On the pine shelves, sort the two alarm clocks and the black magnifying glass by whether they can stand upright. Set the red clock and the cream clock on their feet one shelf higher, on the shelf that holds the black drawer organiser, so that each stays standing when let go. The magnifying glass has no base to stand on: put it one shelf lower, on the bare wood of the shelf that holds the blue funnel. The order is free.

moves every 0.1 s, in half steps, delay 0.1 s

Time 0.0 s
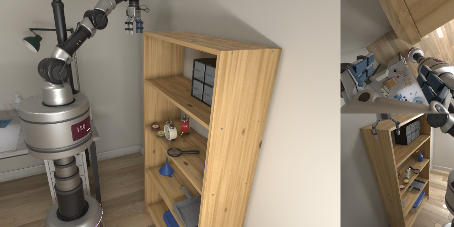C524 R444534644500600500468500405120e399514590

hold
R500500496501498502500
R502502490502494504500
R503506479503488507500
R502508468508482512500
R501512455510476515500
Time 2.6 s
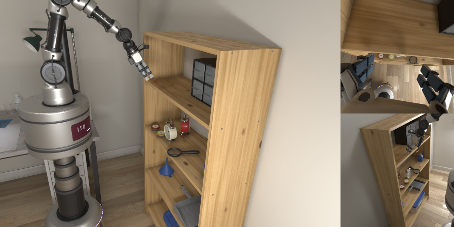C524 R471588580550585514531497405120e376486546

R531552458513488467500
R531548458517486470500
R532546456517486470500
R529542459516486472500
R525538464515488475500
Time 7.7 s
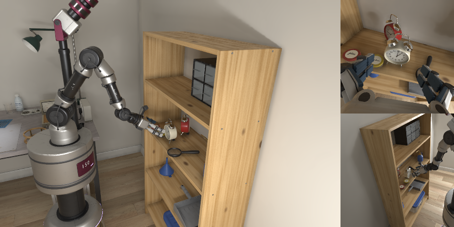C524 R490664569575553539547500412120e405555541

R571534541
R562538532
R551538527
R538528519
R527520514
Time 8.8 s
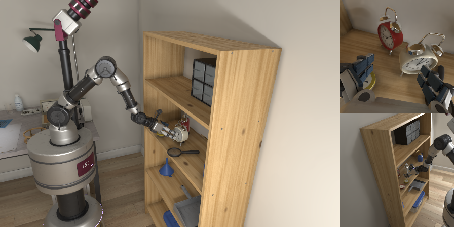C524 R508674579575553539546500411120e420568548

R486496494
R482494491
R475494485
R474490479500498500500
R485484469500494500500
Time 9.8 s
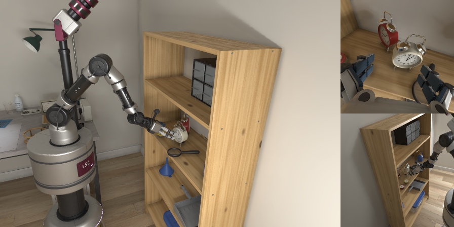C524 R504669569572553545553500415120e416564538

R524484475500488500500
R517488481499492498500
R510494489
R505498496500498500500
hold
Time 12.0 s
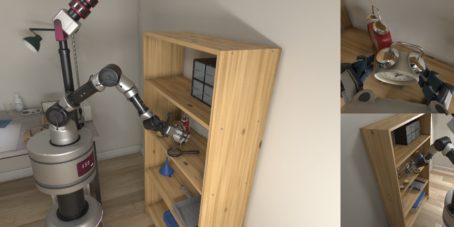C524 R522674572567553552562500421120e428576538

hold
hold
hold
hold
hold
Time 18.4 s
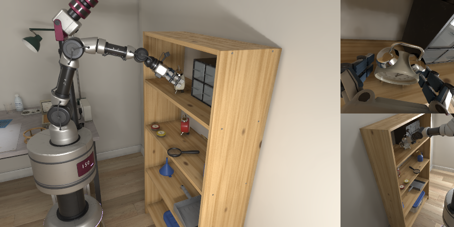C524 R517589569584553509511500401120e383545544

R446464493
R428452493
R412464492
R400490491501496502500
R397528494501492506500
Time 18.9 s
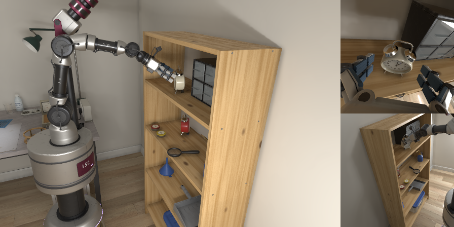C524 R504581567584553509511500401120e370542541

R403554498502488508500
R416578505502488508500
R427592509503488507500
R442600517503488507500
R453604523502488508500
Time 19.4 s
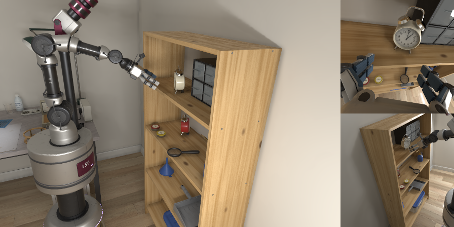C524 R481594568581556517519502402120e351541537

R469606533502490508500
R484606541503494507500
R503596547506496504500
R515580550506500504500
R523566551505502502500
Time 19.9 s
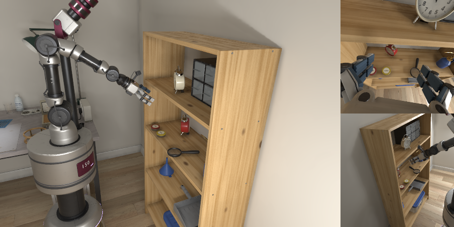C524 R475620575577559524526506404120e357541538

R530564561504506500500
R537566573504510498500
R544566581503512496500
R549560583502516495500
R555554582498520492500
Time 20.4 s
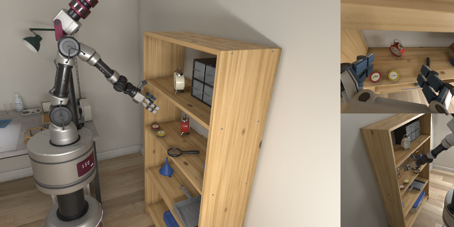C524 R483636591578558522520510403120e378544549

R562548577496524491500
R563542561494524492500
R560534542490524494500
R553526523491520495500
R542520513492516497500
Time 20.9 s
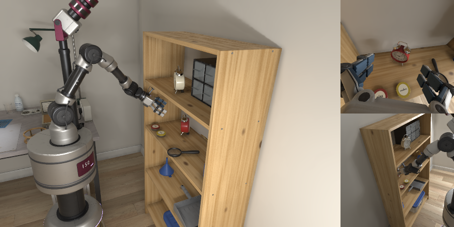C524 R497649607584554503501504400120e397556569

R528512507496510497500
hold
hold
R500498500500500500500
hold
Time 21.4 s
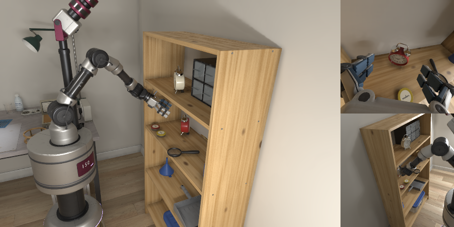C524 R503651609585553494493500400120e402562574

hold
hold
R507514492
R516530483499500498500
R534548479
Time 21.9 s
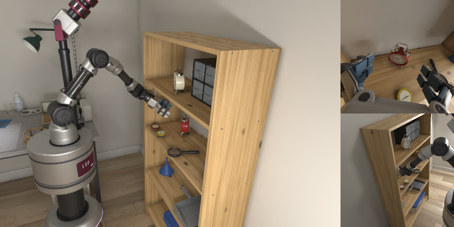C524 R504653608585553494493500400120e402562574

R549554481
R569552487
R581546494503500501500
R581542497
R572540497
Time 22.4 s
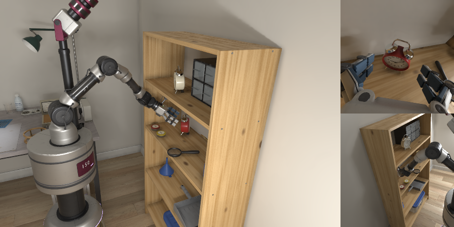C524 R519665604585553494493500400120e414572576

R558536496
R549530496
R539524499
R529516500
R515508499
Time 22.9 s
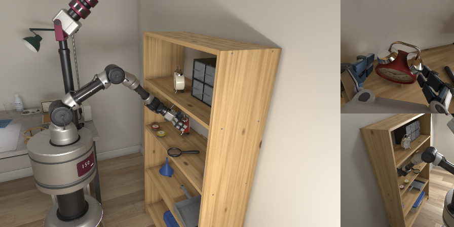C524 R532673603585553494493501400120e423584576

hold
hold
R500500500500500500463
hold
hold
hold
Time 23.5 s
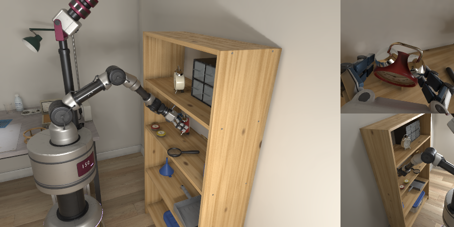C524 R533674603585553494493501400117e425586576

hold
hold
hold
hold
hold
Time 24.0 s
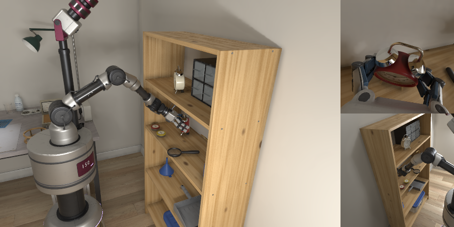C524 R533674603585553494493500400100e425586576

hold
R500482500
R494464496500500500500
R472456487498500496500
R444464476496496497500
R424462466496492497500
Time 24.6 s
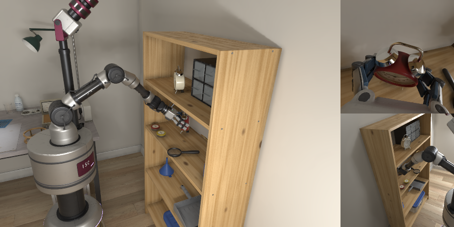C524 R532670603585553494493500400100e422582575

R412454456498490501500
R406448452499490503500
R404446453499488503500
R402444454499486503500
R404442453502486504500
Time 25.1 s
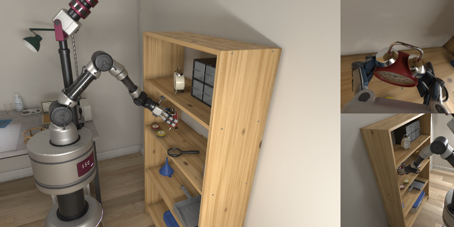C524 R510658593585552501502498400100e408562566

R407438454502486504500
R408434458501484502500
R408428462501484502500
R415424466501484502500
R423414473501482502500
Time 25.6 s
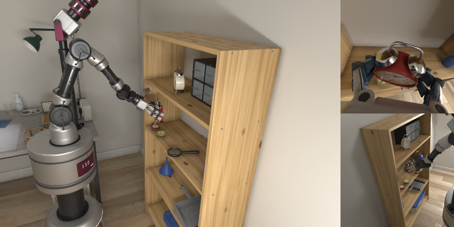C524 R487643583583554513515500401100e385546551

R431404480501482502500
R439394489500482500500
R451394495500484500500
R469420500500488500500
R487448504501492502500
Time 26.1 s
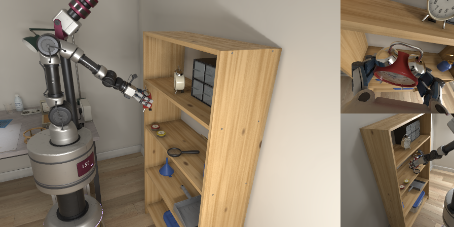C524 R470620578580554525530500405100e354541537

R495466509502494499500
R495468507500496500500
R493472503500496500500
R495470503
R495472503498498501500
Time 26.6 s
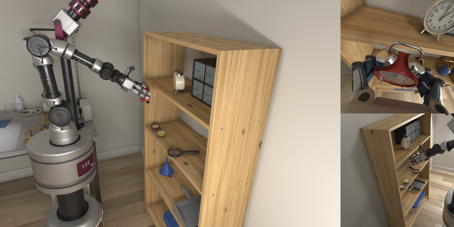C524 R467610579578554531536501407100e347542534

R493472503498496501500
R493456508500494500500
R495424518501488502500
R502398532501484502500
R517392545499480503500
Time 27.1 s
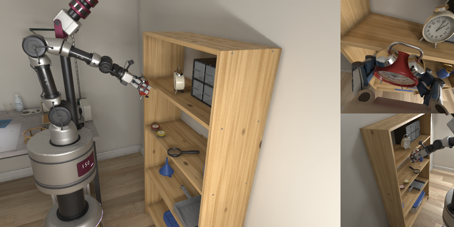C524 R466603581577555533539501408100e343543533

R539408559501480502500
R562432572501482502500
R576456579503484501500
R582476583502486499500
R580490583502488499500
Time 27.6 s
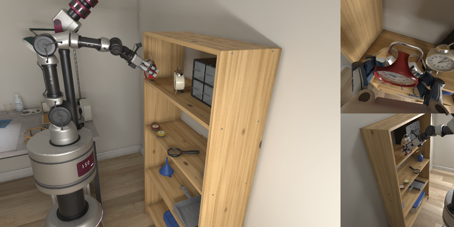C524 R477580596569557545553502416100e356541538

R573504582503492496500
R556514575503496492500
R537524562502498490500
R517530545502500490500
R506534522
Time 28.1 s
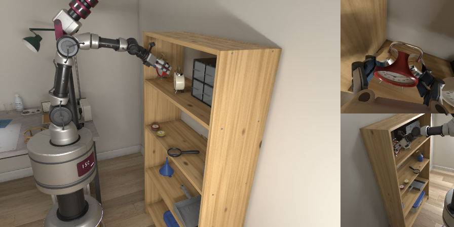C524 R493582614567555550559501419100e375543547

R500528504
R498514496
hold
hold
hold
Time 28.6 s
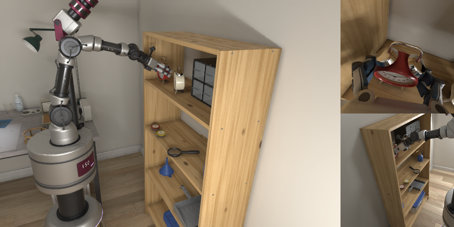C524 R494587617569553550559500419100e377544548

hold
R500500500
R500504500
R500506500
R500506500
R497506499
R497508499
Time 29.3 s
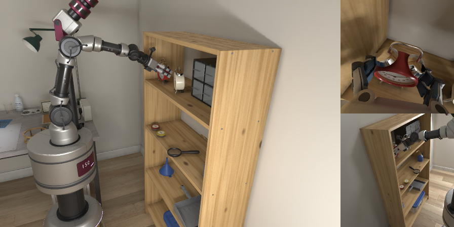C524 R494588617569553550559500419100e377544548

R497508499
R500498500
hold
hold
hold
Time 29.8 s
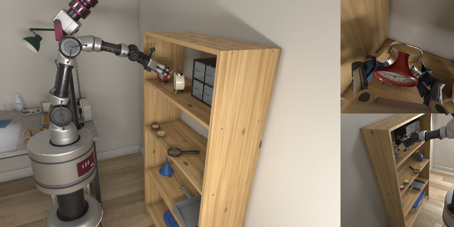C524 R494589617569553550559500419100e377544548

hold
hold
R500500500500500500520
hold
hold
hold
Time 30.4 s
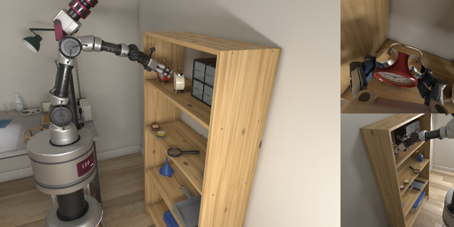C524 R494588617569553550559500419106e377544548

hold
hold
R494496496
R480486485
R462472472
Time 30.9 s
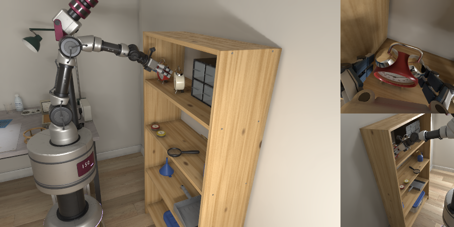C524 R493589617569553550559500419120e377544548

R444456458
R435458445499500503500
R435480425499502507500
R443510410496504511500
R458540405494508512500
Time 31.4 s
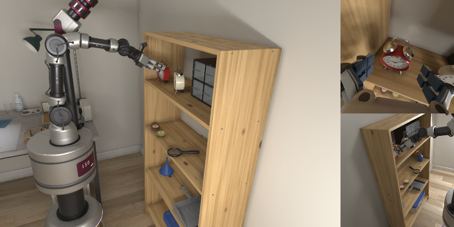C524 R481581606568554550558501419120e362541540

R473562407494514512500
R486582411493520512500
R496590418492522511500
R505594422492522511500
R511598426493524508500
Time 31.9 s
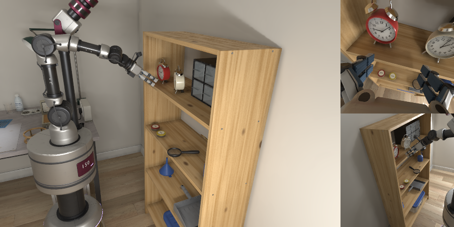C524 R474596584568562539548502412120e352541537

R518600431493524508500
R522600436495524507500
R530600439495524507500
R535602439496526506500
R537600442495524504500
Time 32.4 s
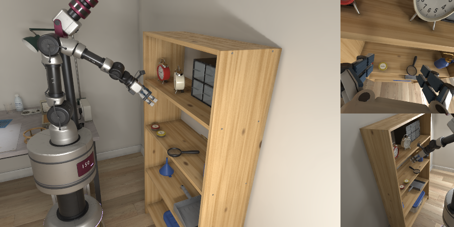C524 R478617569570567524532501405120e360541539

R539600443497522504500
R542600444497522504500
R544602443499522503500
R542600444499522503500
R539592448500520500500
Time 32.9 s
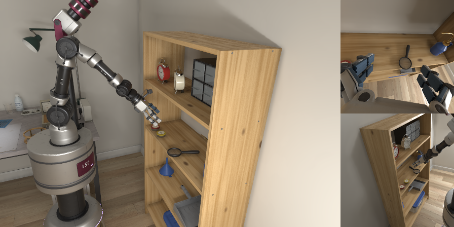C524 R487641555571570509513499401120e381544541

R536582454500518500500
R531572463500514500500
R525558470500510500500
R516540479500508500500
R510520489
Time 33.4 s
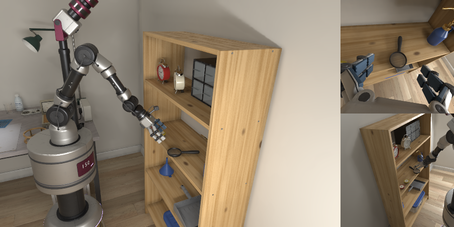C524 R496663544570571498498500400120e401552541

hold
hold
hold
R514516498502498499484
R531532496
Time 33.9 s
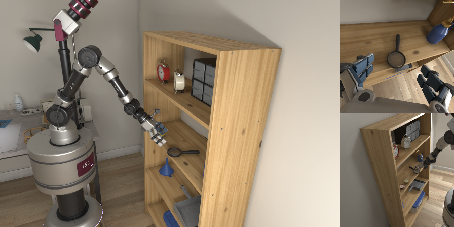C524 R498666542570571497496500400120e403554541

R546550493
R552552497499498498500
R550552498
R548548499
R539538499
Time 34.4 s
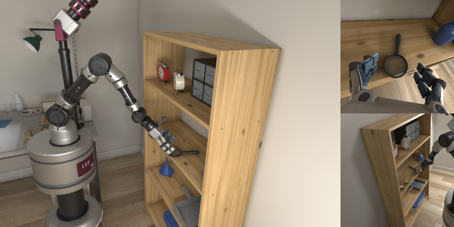C524 R509677541571570498497500400104e416563541

R526526499
R513514500
hold
hold
hold
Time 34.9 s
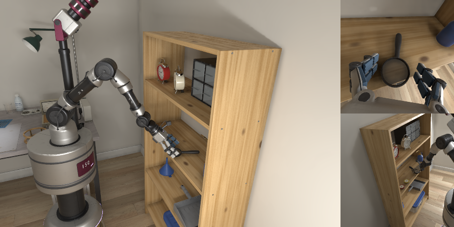C524 R514682541571570498497500400104e422569541

R500500500500500500463
hold
hold
hold
hold
hold
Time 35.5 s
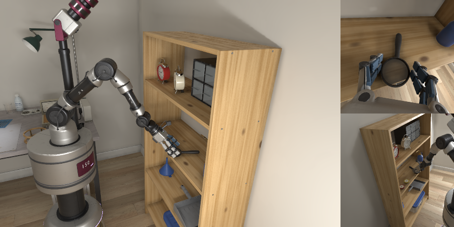C524 R514682541571570498497500400084e422569541

hold
hold
hold
hold
R497482499
R491466495500502500500
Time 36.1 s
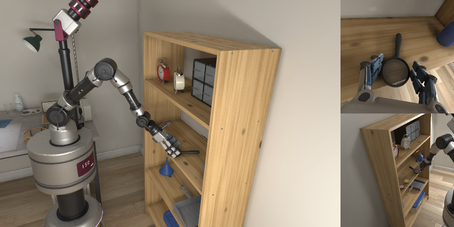C524 R514682541571570498497500400083e422569541

R465458483502512499500
R434464470503520496500
R409478459500528496500
R395488453500534496500
R389504454499538498500
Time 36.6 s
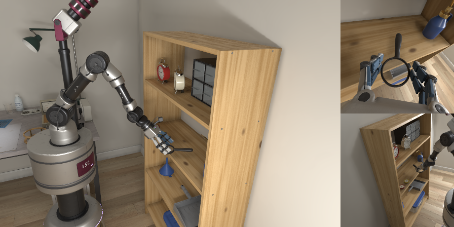C524 R503675536572569491486501401083e413561540

R389516458499538498500
R398542469498534501500
R417568485497530504500
R448596507499516507500
R478608528499502507500
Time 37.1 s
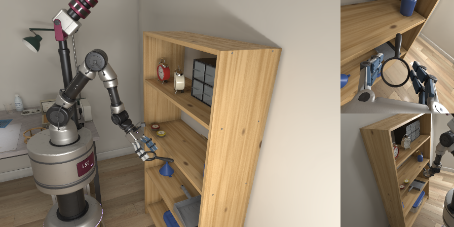C524 R476684528565569469456501410083e410559544

R504610545501490506500
R520602555500484504500
R532600562501480502500
R538596564503476501500
R543592566503474501500
